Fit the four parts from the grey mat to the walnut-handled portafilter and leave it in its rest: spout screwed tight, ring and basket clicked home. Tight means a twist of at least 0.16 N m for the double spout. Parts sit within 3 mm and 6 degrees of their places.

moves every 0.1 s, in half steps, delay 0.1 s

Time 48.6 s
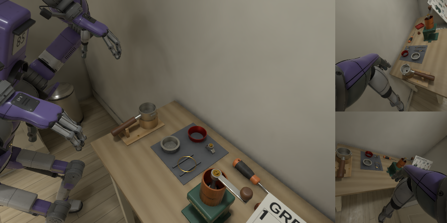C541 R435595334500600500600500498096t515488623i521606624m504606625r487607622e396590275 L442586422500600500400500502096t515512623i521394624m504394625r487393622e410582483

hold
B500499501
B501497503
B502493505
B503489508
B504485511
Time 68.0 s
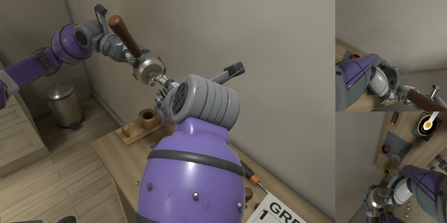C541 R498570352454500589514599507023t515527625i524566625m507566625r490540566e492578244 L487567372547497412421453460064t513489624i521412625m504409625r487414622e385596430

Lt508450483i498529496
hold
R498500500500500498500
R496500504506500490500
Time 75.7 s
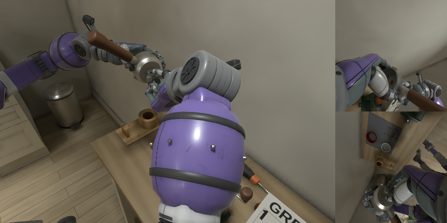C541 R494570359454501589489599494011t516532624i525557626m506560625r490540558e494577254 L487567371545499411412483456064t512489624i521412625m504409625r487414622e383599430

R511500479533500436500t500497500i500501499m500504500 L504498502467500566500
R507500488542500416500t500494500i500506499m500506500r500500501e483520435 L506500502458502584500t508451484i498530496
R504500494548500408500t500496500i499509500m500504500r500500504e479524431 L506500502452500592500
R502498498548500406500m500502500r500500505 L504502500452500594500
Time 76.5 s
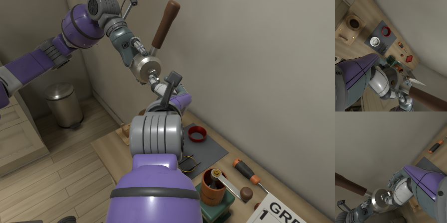C541 R496569356454501589581541542024t515527624i524566625m506566625r490540565e488589234 L488568373547499412490401496064t518489624i520411625m504409625r488415622e403585426

R487500523518500467500e505516514 L500500500484500533500
R489500521509500484500e507512516 L500500500491500516500e506490496
R493498512e505506512
Lt499451484r501507499
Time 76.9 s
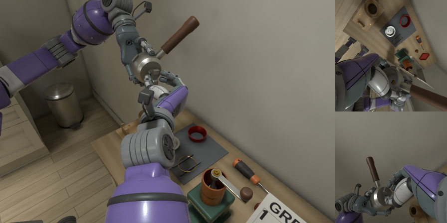C541 R494569360454500589588517545024t515527624i524566625m506566625r490540566e489591236 L489569373547499412512401507064t520489625i520410625m503409625r488416622e406583424

hold
R500500500
Rt500502500i500498500m500497500
Rt500504500i500496500m500495500 L498498498502500496500t498451484
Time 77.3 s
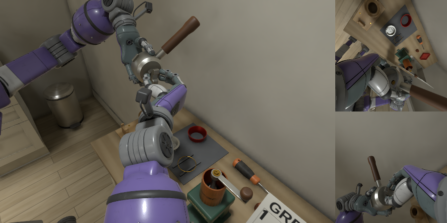C541 R494569360454500589588517545024t515527624i524566625m506566625r490540566e489591236 L489569373547499412511401507064t519489625i520410625m503409625r487416622e406583424

R500502500i500496500m500495500 L498498496504500492500
R500502500500500502500t500503500i500496500m500495500 L498498498504500492500
Rt500503500i500496500m500495500
R500498500498500502500t500498500i500496500m500495500 L500498500502500496500
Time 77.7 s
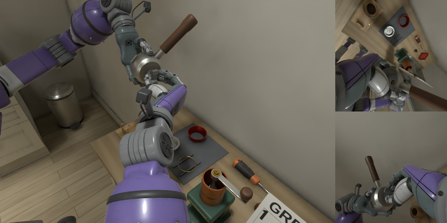C541 R494570360454500589587518545015t515531624i524561625m506560625r490540566e489592236 L488569372547499412508400505064t518489625i520411625m503409625r487415622e405584425

R500498500496500506500i500495500m500499500 L500496498504500492500t498451484i499531496
R498500500489500523500i500495500 L498496498513500477500
R498500500478500543500i500495500 L498496500522500457500
R498500500465500566500i500495500 L498494500533500432500
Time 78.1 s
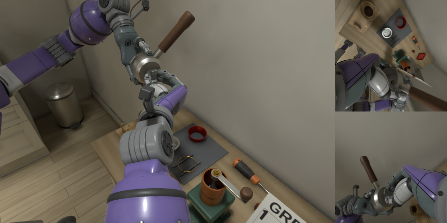C541 R494570360454500589586526544014t515528624i524556625m506559626r490540566e489590237 L488569372547499412500400501064t516489624i521411625m503409625r487415621e404584425

R498500500456500584500t501507499i499498499m500496498 L498494500542500416500
R498500500452500590500t503520495i498493497m499489495r500500498e516458543 L496494500546500410500
R498500500452500594500t504531489i497489494m499484492r500500497 L496494500548500406500
R498500500452500594500t505532487i496486493m499481491 L496496498548500406500e440540509
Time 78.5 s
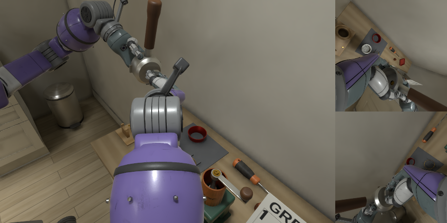C541 R494570360455500589550582526011t514531624i524553625m506560626r490540565e493581245 L488567372546499411442423471064t512489624i521411625m504408625r487414621e391592429

R498498498452500592500t504531486i496484492m499480490r500500497 L494496498546500408500t505451484r502508500
R496498498461498574500t504530487i496483492r500500497 L494500498536500424500
R496498500471498557500t506529487 L496500500527498443500
R496498500484498533500t506530487m503484492r500500497 L498502502516498467500t508450484i498528496
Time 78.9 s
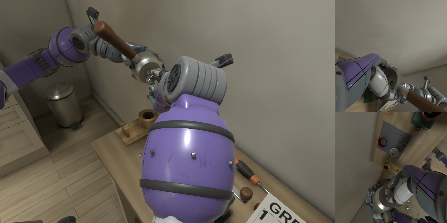C541 R494570360455500589494600496007t514532624i524553625m501555625r490540561e495578256 L487567371545499411412481456064t510490624i521412626m504409626r487414622e382600429

Rt504531486i496482491m504487493
hold
Rt501530487i496481491m498484491r500501498 Lt509450484
R500498498t501523491i497486494m500488494
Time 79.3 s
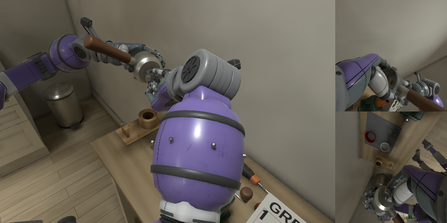C541 R493570360454501589485598491008t516532624i524554625m505556626r490540558e495578258 L486567371545499411411492455064t512490624i521412626m504409626r488414622e382601429

R504498494504500496500t500508498i499495498m502496498r499500500 L502500502496498506500
R505498486506500492500t501500500i500501500m503501501r500499501 L504500502494498510500
R511500477513502477500t500499500m501502501 L504498502487500525500
R515500473522502459500t500498500i499501500m500502500e489502446 L504498504478500543500
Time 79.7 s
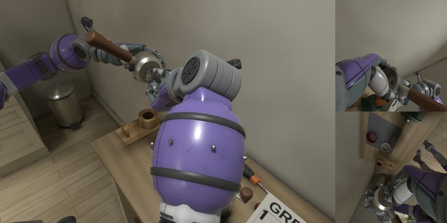C541 R494570359454500589488599494011t517531624i524557626m505558626r490540558e494578254 L487567371545499411412487455064t514490624i521412626m504410626r488415622e383600429

R513500479533500434500t500497500i499500499m500503499e485508435 L504498502467500566500
R507500488542500418500t499494500i500505499m500507499r500500502e483520435 L504500502458500582500
R506502494548500408500t499496500i500508499m500507500r500500504 L504502502452500594500t508450483i498529496r501507499
R502500498548500406500t499499500i500508500m501505500r500500505 L504500502453500596500
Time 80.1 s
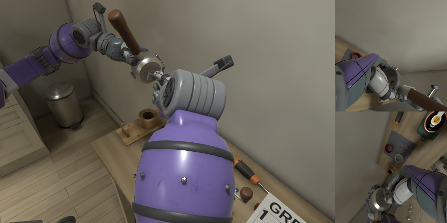C541 R496570355454500589536591519019t516527624i524560625m505562625r490540559e491582241 L488568372546498411431436466064t514490624i521412626m504409626r488414622e391593429

R500498500548500408500i500504500r500500505 L502500500454500592500e561454485
R496498504548500410500t499502500r500500504 L502500500454500590500
R493500512540500424500 L502500500462500576500t502451484r501507500
R489500521529500445500 L502500498471500555500
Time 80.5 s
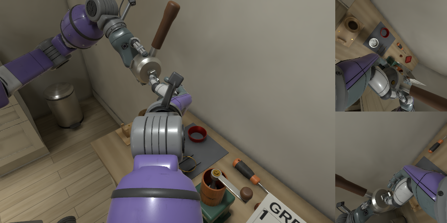C541 R496569356454500589581541542023t515527624i524566625m506566625r490540565e488589234 L488568372547499412487401494064t520488624i520411625m503409626r487416621e403585426

R487500523518500467500 L500500500483500531500
R487500521509502486500 L500500500493500514500t499451484i499531496
R493500512504502496500
Lt498451484
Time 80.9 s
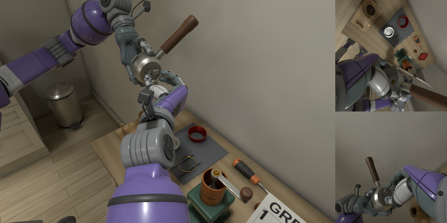C541 R494569360454500589588517545023t515528624i524566625m506566625r490540566e489593237 L488569372547500412509400505064t520488624i521411625m503409626r487416622e406584424

hold
hold
Rt500502500i500498500m500497500 L498496502498502498500t498451484
R500500500498498500500t500504500i500496500m500495500 L498494504
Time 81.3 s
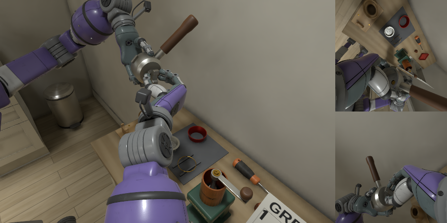C541 R494569360455500589588517545023t515528624i524566625m506566625r490540566e489593237 L488569372547500412508400505064t519489624i521411625m503409626r487416622e406584424

Ri500496500m500495500 L498496502500502500500
Rt500504500i500496500m500495500
R500500500498502502500t500499500i500496500m500495500 L500498498502500496500t498451484r502507499
R500500500496502508500i500495500m500495500e502490500 L500498500504500492500
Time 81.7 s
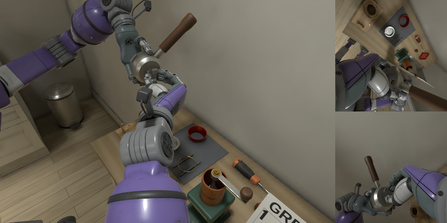C541 R494569360454500589587518545014t515531624i524561625m506559626r490540566e489593237 L488568372546500411509400505064t517489624i521411625m503409626r487415622e406584424

R498500500489500525500i500495500 L500496500511500475500e480502509
R500500500478500543500i500495500m500500499 L498496500522500457500
R498498500465500566500i500495500 L498492500535500432500
R498502500458500582500i500495500 L498494500542500416500
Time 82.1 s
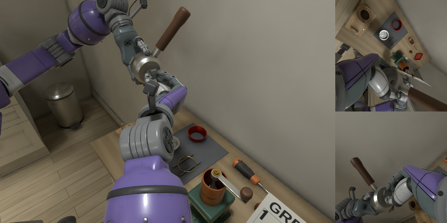C541 R494569360454500589581542541014t514528624i524555625m507559626r490540566e490587239 L488568372546500411486401493064t514489624i521411625m504408626r487414622e401586427

R498500500452498592500t502507499i499498499m499495498 L496494498546500408500
R498500500452498592500t503520494i498493496m499488495r500501498e517462553 L494496498548500408500
R496498500452500592500t505531488i497488494m499483492r500500497 L494496498548500408500t505452484m502519497r502508500
R496498498454500588500t505533486i497485493m499481491 L492498498546500410500e444542505
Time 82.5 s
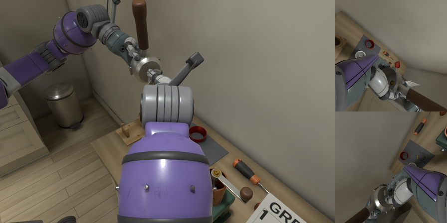C541 R494570360454500589534592518010t514531624i523553625m507559626r490541565e494580249 L488567372545500411430438465064t511489624i521411625m504408626r487413622e389594430

R498498498461498574500t504531487r500500497 L492500498536500424500e454536502
R500498500473498555500m495481490r500500497 L494500498527500443500t507451484r501508499
R500498500484500533500t505531487 L496500500517500469500
Ri494488494r500500497 L498500500506500490500t508451484
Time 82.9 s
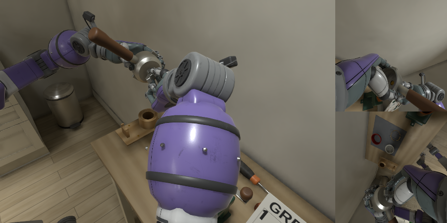C541 R493570360454500589490599495008t513532624i526551624m511558626r490540561e495578257 L486567371545500411412485455064t511489624i522412625m505408626r488413622e382600430

hold
Lt509451484
R502500498t505524491i497490495m495484492r500500499
R504500492502500496500t502508498i499496499m498495498 L502500500498500504500
